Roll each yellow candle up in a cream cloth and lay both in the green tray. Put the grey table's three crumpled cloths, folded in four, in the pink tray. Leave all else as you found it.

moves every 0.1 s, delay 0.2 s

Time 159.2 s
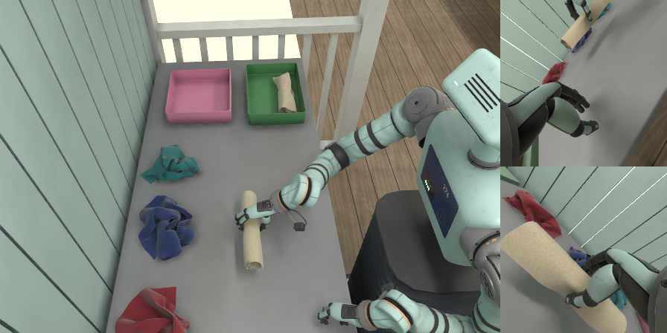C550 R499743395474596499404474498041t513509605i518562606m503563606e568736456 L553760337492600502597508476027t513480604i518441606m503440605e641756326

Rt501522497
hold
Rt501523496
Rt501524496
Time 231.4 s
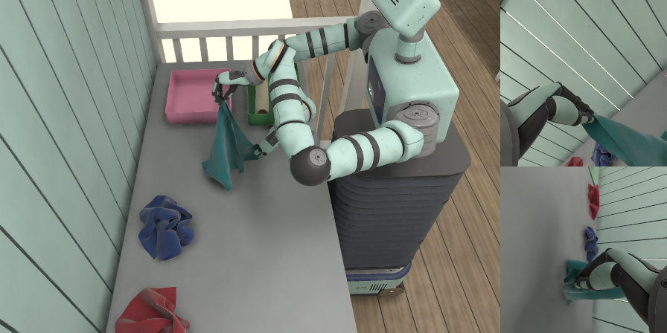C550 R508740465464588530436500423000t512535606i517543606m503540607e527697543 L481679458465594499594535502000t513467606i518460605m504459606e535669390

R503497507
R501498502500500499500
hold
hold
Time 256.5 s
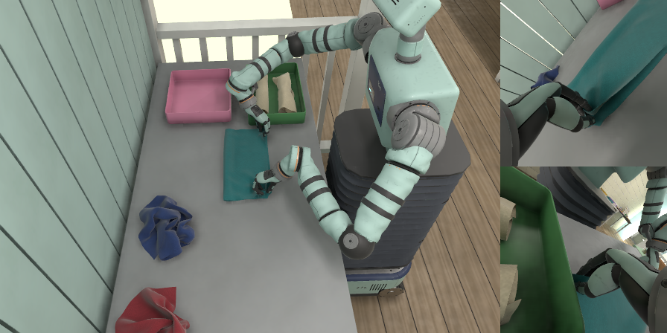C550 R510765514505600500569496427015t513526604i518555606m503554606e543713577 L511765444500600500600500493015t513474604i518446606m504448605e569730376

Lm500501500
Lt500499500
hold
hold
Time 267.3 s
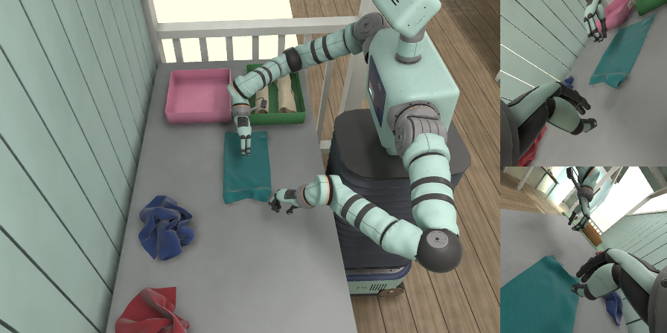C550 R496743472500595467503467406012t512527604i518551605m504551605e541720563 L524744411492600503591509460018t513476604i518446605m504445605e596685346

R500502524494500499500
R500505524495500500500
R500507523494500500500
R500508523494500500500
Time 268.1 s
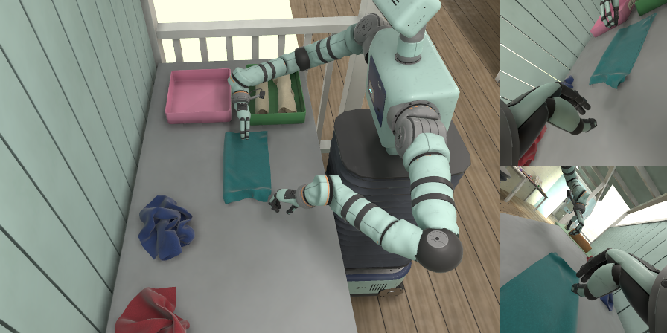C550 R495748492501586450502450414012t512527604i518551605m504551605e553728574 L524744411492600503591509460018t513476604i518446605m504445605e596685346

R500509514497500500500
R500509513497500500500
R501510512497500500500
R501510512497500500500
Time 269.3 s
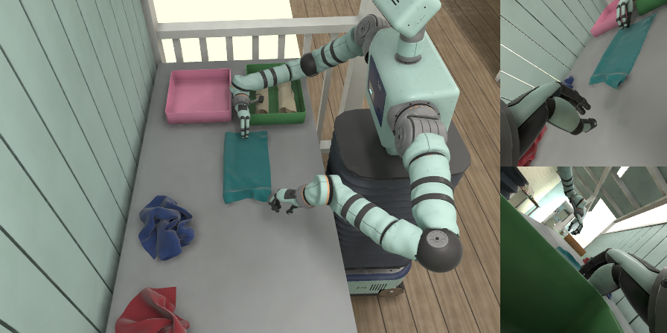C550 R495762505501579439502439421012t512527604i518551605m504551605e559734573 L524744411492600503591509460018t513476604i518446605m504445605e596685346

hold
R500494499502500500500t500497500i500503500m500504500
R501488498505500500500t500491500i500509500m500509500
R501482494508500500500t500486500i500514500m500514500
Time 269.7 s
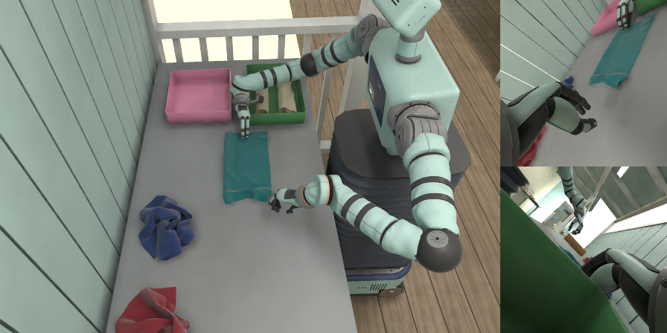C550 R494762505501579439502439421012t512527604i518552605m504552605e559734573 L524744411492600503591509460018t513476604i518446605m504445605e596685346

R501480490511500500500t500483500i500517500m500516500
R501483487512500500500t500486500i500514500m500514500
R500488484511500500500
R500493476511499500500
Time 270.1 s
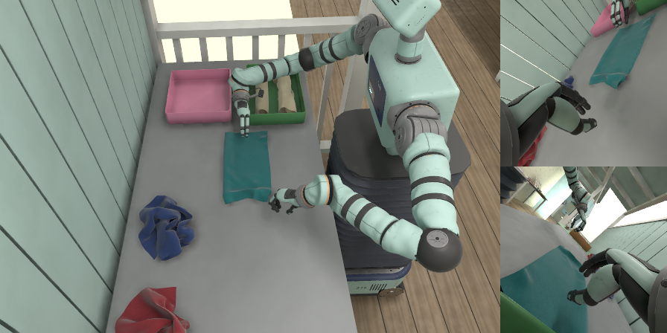C550 R494754501501588453502453412048t512509605i518570605m503570605e555728577 L524744411492600503591509460018t513476604i518446605m504445605e596685346

R501497468511499500500
R501499459511500501500
R501499453510500501500
R501499450510500500500
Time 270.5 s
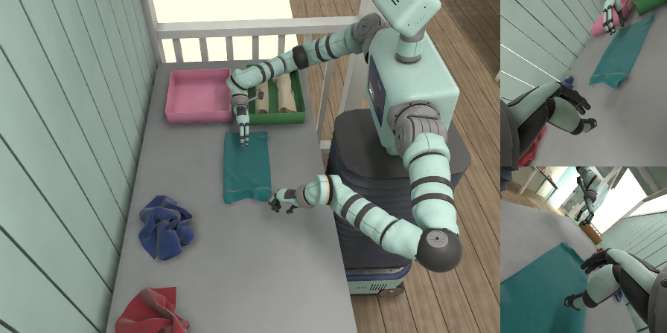C550 R494754487501595469503469405055t512505604i518573605m503574605e546723569 L524744411492600503591509460018t513476604i518446605m504445605e596685346

R501499450511501500500
R501499455511500501500
R501501461510500501500
R501504469507500501500
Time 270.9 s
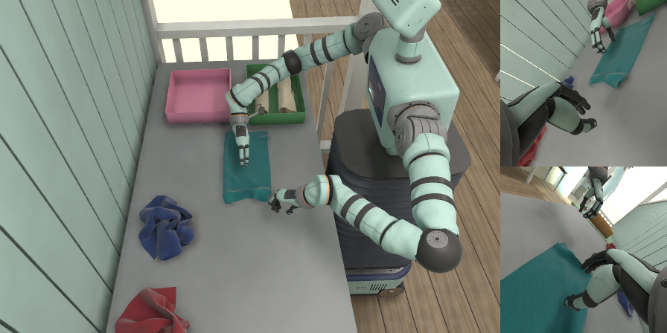C550 R494754468501599484503484401056t512505604i518574605m504574605e538719557 L524744411492600503591509460018t513476604i518446605m504445605e596685346

R502507476505500501500
R502511480504500501500
R501514482503500501500
R501514487503500501500
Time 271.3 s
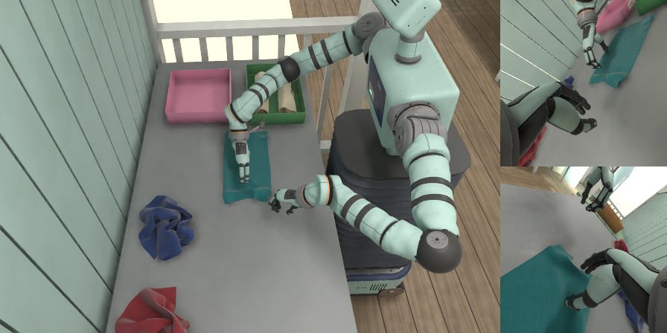C550 R495758454501600495503495400056t512505604i518574605m504574605e534715538 L524744411492600503591509460018t513476604i518446605m504445605e596685346

R502512493
R502509497501501500500
R501506500
R501504501
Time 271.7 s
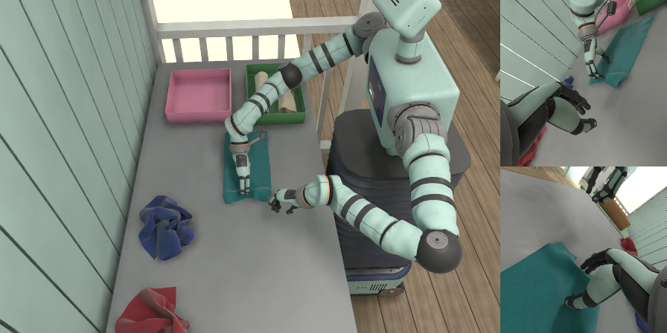C550 R495764450501600499503499400056t512505604i518574605m503574605e535716532 L524744411492600503591509460018t513476604i518446605m504445605e596685346

R501504501
R501502501
R501500501
hold
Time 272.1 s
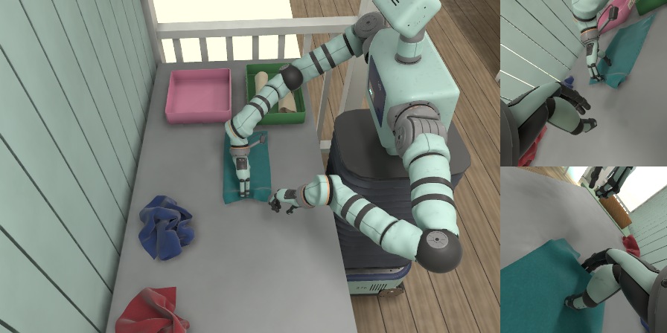C550 R495766450500600499502499400056t512505604i518574605m504574605e535717531 L524744411492600503591509460018t513476604i518446605m504445605e596685346

hold
Rt500506500i500493500m500494500
Rt500512500i500488500m500489500
Rt500513500i500487500m500488500
Rt500512500i500488500m500488500
Rt501510500i500489500m500488500
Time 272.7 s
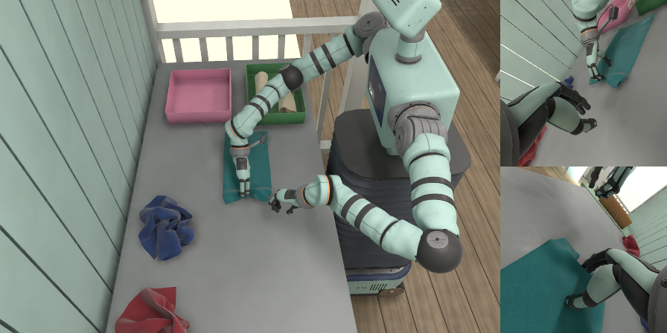C550 R495766450500600499502499400047t512508604i518568605m504569605e535717531 L524744411492600503591509460018t513476604i518446605m504445605e596685346

Rt501510500i500496500m500493500
Rt501511500i500495500m500495500
Rt501508498i500494499m500497499
Rt502523492i499483495m500491497
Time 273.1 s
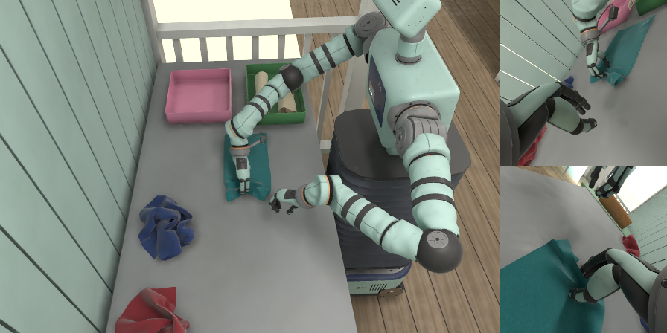C550 R495766450500600499502499400023t512520605i518555605m504555605e535717531 L524744411492600503591509460018t513476604i518446605m504445605e596685346

Rt504535482i499475488m500486494
Rt504528486i499480491
Rt503521490i500485493m501492497
Rt502517493i500487495m501495499
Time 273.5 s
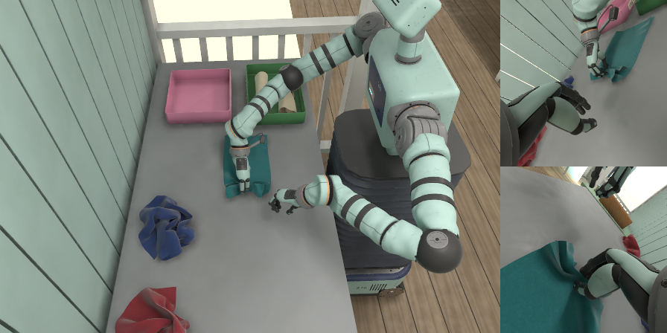C550 R495767450501600499502499400002t513532602i517546603m503548603e535717531 L524744411492600503591509460018t513476604i518446605m504445605e596685346

Rt502512495i501489496
Rt502508498i502492498m500497500
Rt500505499i500494499m500498500
Rt500503499i500496499
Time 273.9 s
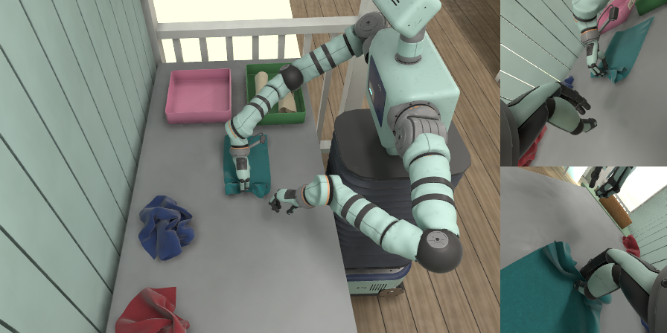C550 R495767450501600499502499400001t514532602i518545604m504546604e535717531 L524744411492600503591509460018t513476604i518446605m504445605e596685346

R501500502t500502500i500497499m500499500
Rt500501500
Rt500501500i500499500
Rt499500500
hold
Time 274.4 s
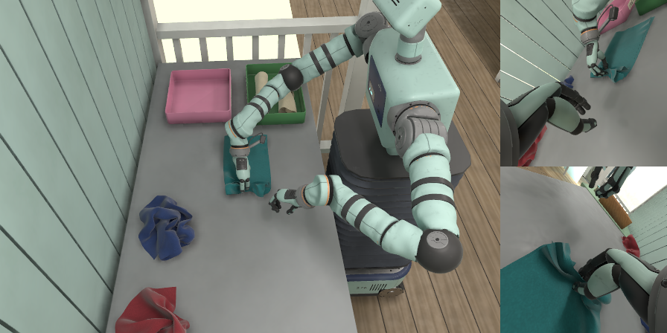C550 R495767450500600499502499400002t513530604i518544604m504546604e535717531 L524744411492600503591509460018t513476604i518446605m504445605e596685346

Rt500499500
Ri499500500m500500501
hold
Ri500501500
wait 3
Rt500503500i500498500m500499500
Rt501509498i500494499m500498499
Rt501514496i499491497m500496498
Rt501515495i499490496m500495498
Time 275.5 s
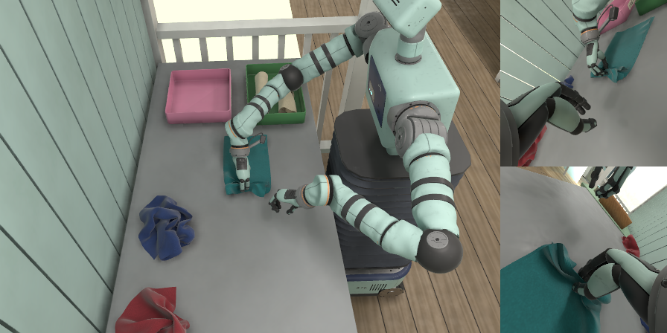C550 R495766450500600499502499400002t513529604i518544605m504545605e535717531 L524744411492600503591509460018t513476604i518446605m504445605e596685346

Rt501514495i499491496
Rt501512496i499492497
Rt501511496i499493497m500496498
Rt501509497i500494498m500497499
Rt501508498
Ri500495498
Rt501507498m500498499
Rt500506498i499496498
Rt500505499i499497499
hold
Rt501506499i500496499
hold
R501499502t500504499i500497499m500498500
R501498502
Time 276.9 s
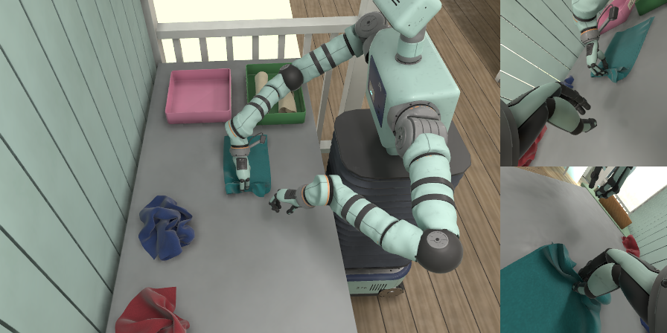C550 R495766450500600499502499400002t513530605i518544605m503544605e535717531 L524744411492600503591509460018t513476604i518446605m504445605e596685346

R501495502t500503499
R501490502499500500500i500498499
R502487502t500503499
R502487502498500501500i500498500
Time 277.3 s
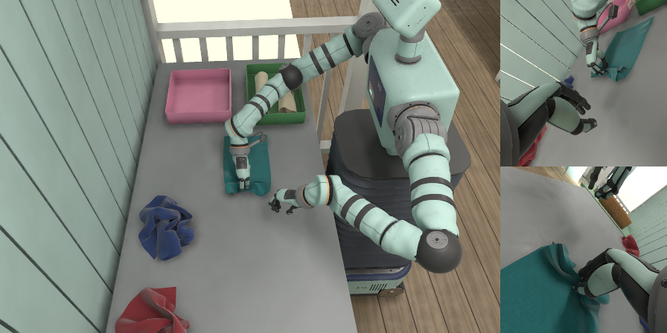C550 R495765450501600499502499400002t513529605i518544605m503544606e535717532 L524744411492600503591509460018t513476604i518446605m504445605e596685346

R501487503498500500500t500502500m500499500
R501486504498500500500
R502485506497500500500
R502485509496500500500t500503499
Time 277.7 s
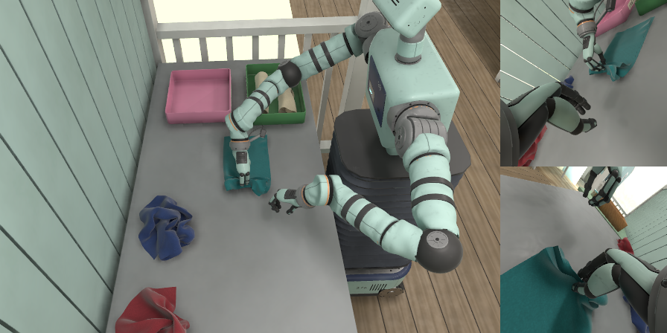C550 R495759451500600496502496400002t512528605i518543606m503544606e534715536 L524744411492600503591509460018t513476604i518446605m504445605e596685346

R501484512495499500500t500504499m500498499
R501483516495500499500
R502484516496500499500
R502487512497500500500
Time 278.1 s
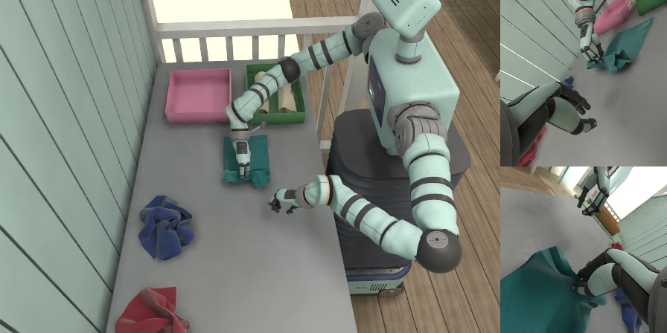C550 R495753456500599489502489401002t513528605i518543606m503543606e534715543 L524744411492600503591509460018t513476604i518446605m504445605e596685346

R501492508498500500500
R501496504
hold
hold
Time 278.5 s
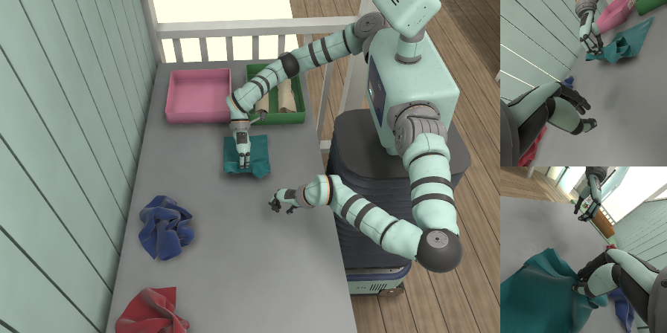C550 R495749459500599486502486401002t513528605i518543606m503543606e534715547 L524744411492600503591509460018t513476604i518446605m504445605e596685346

hold
hold
R501498502
hold
hold
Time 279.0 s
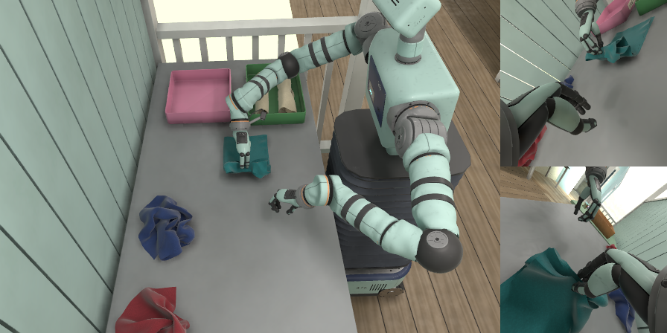C550 R495749459501599486502486401002t513528605i518543606m503543606e534715547 L524744411492600503591509460018t513476604i518446605m504445605e596685346

hold
R501496506498500500500
R501494512496500500500
R501493518494500500500
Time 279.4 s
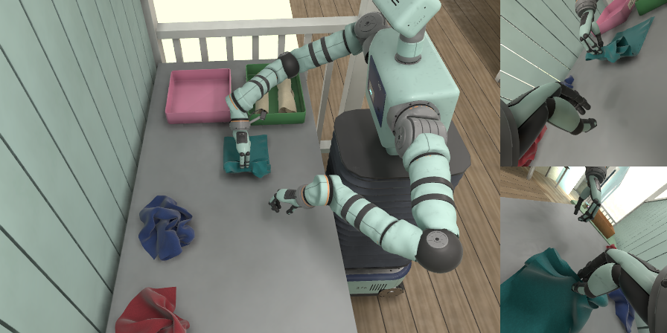C550 R495749460501599485502485401002t513528605i518543606m503543606e534715548 L524744411492600503591509460018t513476604i518446605m504445605e596685346

R501493521493500500500
R501495522492500500500
R501497521492500500500
R501499521493500500500
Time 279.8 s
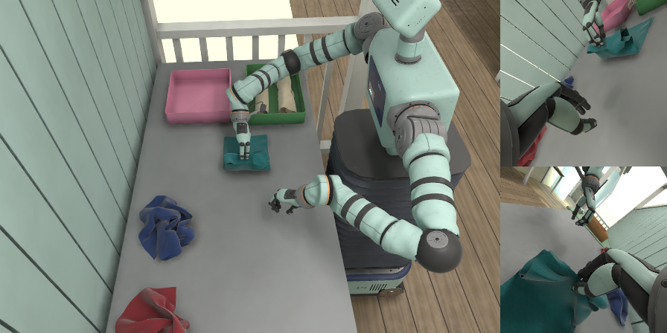C550 R495746467500597476502476403002t513528605i518543606m503543606e537718555 L524744411492600503591509460018t513476604i518446605m504445605e596685346

R501501521493499499500
R500504520493499499500
R500507520494500500500
R501509519495500500500
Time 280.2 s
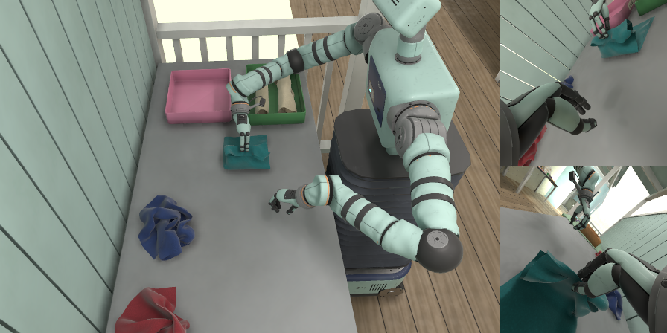C550 R495747477501593464503464407002t513528605i518543606m503543606e543723564 L524744411492600503591509460018t513476604i518446605m504445605e596685346

R501509518494500500500
R501509516494500500500
R501509514496500500500
R500509512497500500500
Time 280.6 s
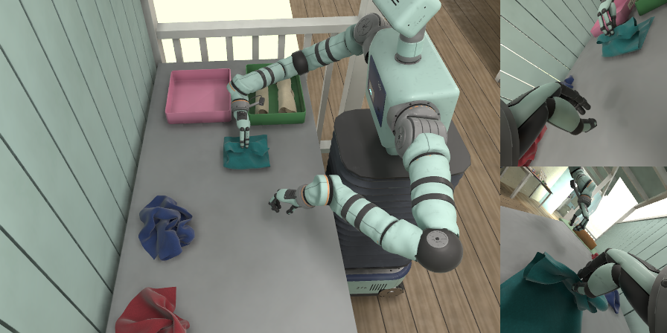C550 R495752484501590456503456410002t513528605i518543606m503543606e549728568 L524744411492600503591509460018t513476604i518446605m504445605e596685346

R501509510498500500500
R501508509498500500500
R501508509498500500500
R501509508
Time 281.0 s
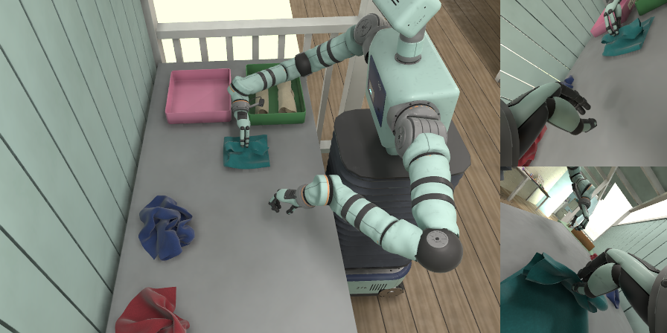C550 R495755488501588453503453412002t513528605i518543606m503543606e552730569 L524744411492600503591509460018t513476604i518446605m504445605e596685346

R501509507499500500500
R501507505
R501505503499500500500
hold
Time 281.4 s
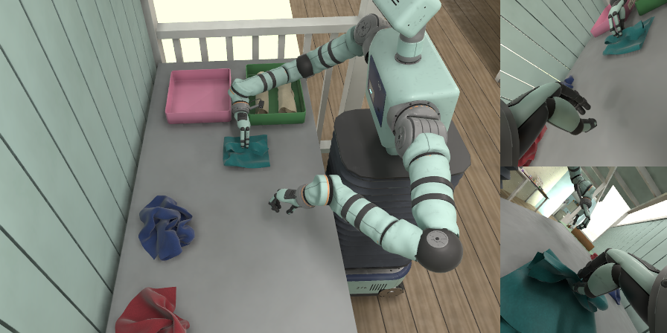C550 R495760492501587451503451413002t512529605i518543606m503543606e554732569 L524744411492600503591509460018t513476604i518446605m504445605e596685346

hold
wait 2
Rt500502500i500499500m500501500
R500498502t500496500i500507501m500508501
R500497503t500490500i500518501m500516500
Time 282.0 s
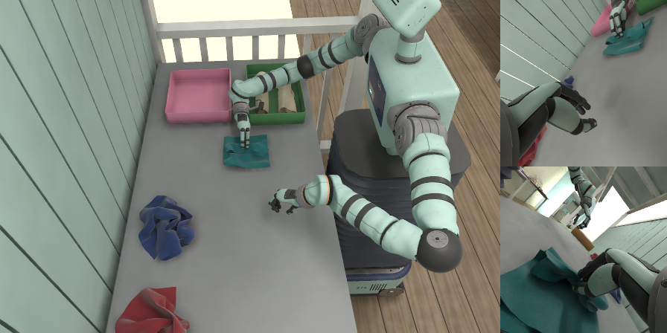C550 R495761492502587450503450413002t512528605i518544606m503543606e554733569 L524744411492600503591509460018t513476604i518446605m504445605e596685346

R501497503501500500500t500488499i500518500m501516499
R501497504i500515499m501512499
R501497504501500500500i500506498m500506500
R501498503
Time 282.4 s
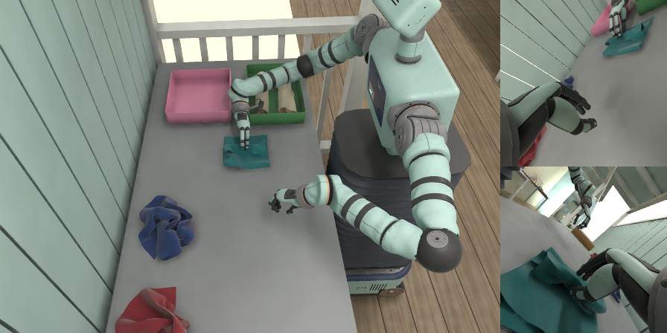C550 R495761493502587451503451413027t512519605i518559607m503559605e554732569 L524744411492600503591509460018t513476604i518446605m504445605e596685346

R501498503
R501497503501500500500
R501497503
R501497503
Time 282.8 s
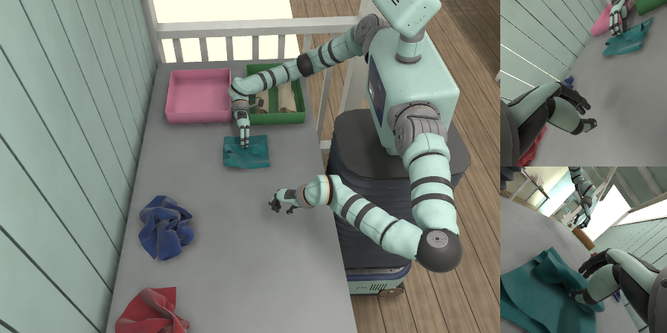C550 R494760494502588452502452412033t512516604i518563605m503562605e554732570 L524744411492600503591509460018t513476604i518446605m504445605e596685346

hold
R501498502
hold
hold
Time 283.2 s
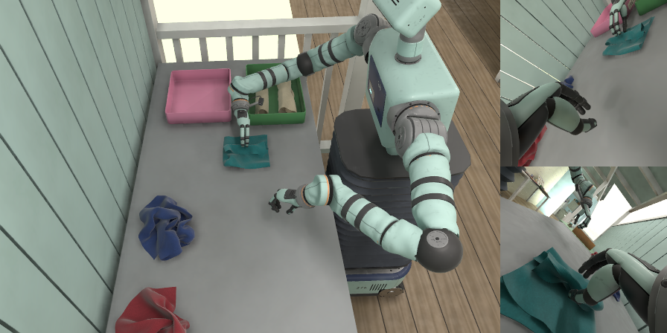C550 R495760495502588452503452412033t512516604i518563605m503562605e554731571 L524744411492600503591509460018t513476604i518446605m504445605e596685346

hold
R501498499504500500500
R502496498508501501500
R503493496512500501500
R504493494515499500500
